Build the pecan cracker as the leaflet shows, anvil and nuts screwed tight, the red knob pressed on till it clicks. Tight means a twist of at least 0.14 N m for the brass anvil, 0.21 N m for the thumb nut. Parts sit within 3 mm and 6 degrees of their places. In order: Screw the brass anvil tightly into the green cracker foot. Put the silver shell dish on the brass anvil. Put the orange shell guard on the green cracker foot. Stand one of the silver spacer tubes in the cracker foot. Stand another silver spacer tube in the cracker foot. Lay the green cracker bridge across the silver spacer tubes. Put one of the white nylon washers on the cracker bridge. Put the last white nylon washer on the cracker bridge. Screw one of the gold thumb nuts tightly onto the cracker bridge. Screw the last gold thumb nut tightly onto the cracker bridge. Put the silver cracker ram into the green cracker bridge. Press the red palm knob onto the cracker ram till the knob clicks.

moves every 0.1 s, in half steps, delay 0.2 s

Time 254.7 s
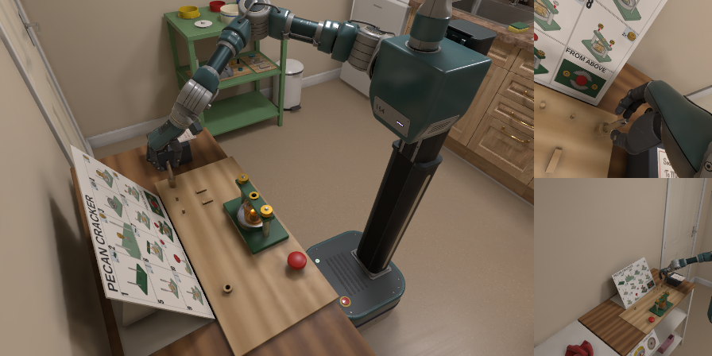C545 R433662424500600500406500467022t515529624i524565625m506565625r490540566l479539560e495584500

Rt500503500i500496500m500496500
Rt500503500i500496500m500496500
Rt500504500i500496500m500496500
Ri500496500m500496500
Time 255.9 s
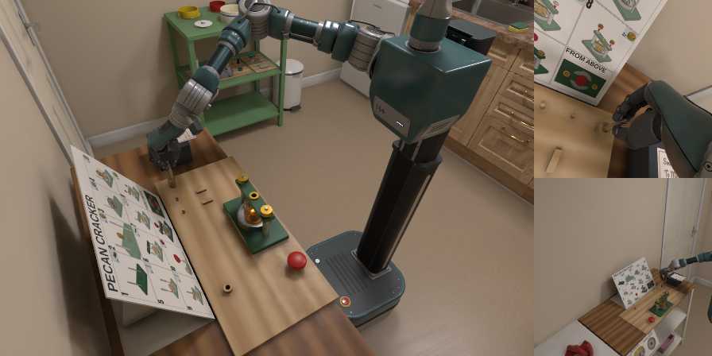C545 R433662424500600500406500467005t515536624i524554625m506557625r490540566l479539559e495584500

R504462499r500500497l501501498
R507438497l500500498e507470505
R511428496t500507498r500500497l500500498
R527430485500498500500t501508497l500500498
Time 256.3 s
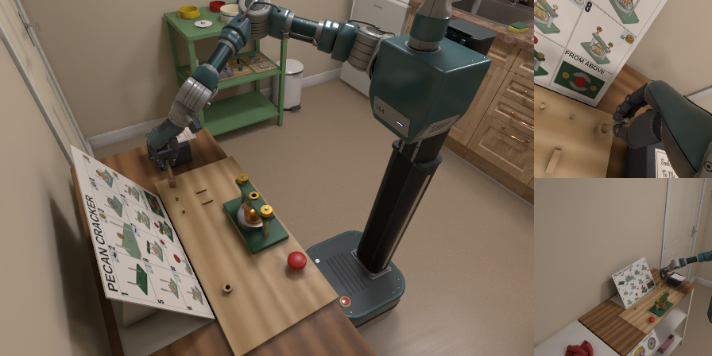C545 R432659423500600500406500467004t515536624i524554625m506557625r490540562l479539556e495582501

R552440471500498500500t501509497i499496499m499495498r500501497l500501498
R575452459500498502500t501510497m499494498l500501498
R588460453500498502500t500509497i499495498r500501498l500501498
R593466448500498502500r500501498
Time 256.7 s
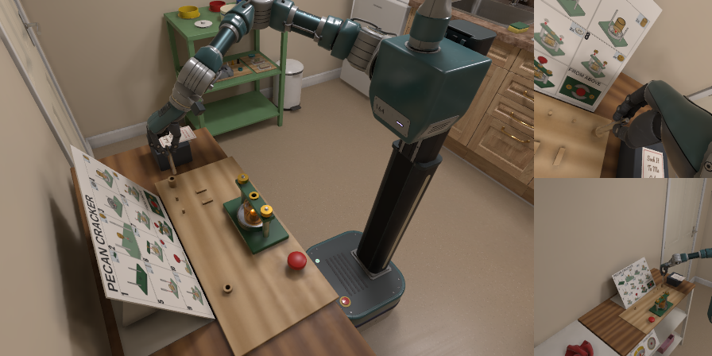C545 R438645421499600500406499466004t516537624i524554625m506557625r490540559l479540553e497576502

R593468448500496502500l500501499e502468478
R593470448e501468472
R594468450500498500500i499497499r499502499
R595470448500498500500
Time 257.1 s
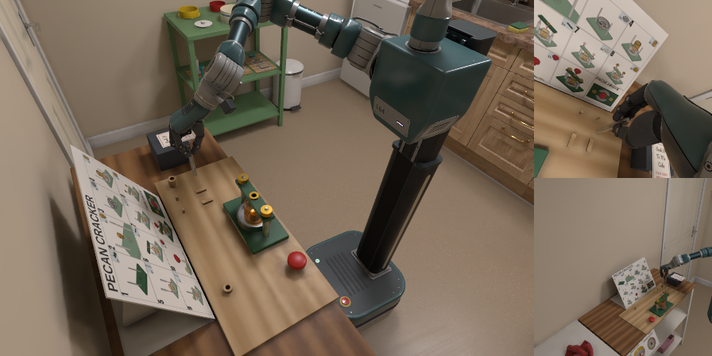C545 R456638411497600499406497465003t516537624i523553625m506556626r490542556l478541551e498570500

R593468448500496502500
R593468448
R594468450500498502500
R592476452500498502500e506466442
